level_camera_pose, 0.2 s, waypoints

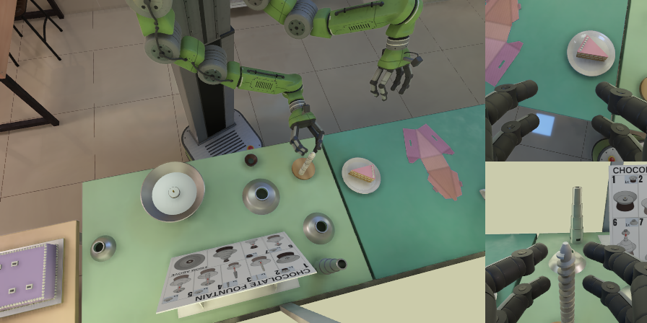R 261 854 425, 23 18 -96, -97 0 -23, 32, tips 18 -24 147, 18 24 147, -18 24 147, -18 -24 147. L 520 738 590, 20 87 -46, -92 0 -40, 53, tips 18 35 147, 18 -34 147, -18 -34 147, -18 34 146. Base. Camera 1820, 2 92 40, 100 -3 0
R565713356523518404403500477032t500500500i500500500m500500500r500500500 L630684397520587454408500460053t500500500i500500500m500500500r500500500 B500500500

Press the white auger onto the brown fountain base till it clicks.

R566715354523509403403500477024t500504500i500496499m500496499r500504499 Li500499500m500499500r500501500
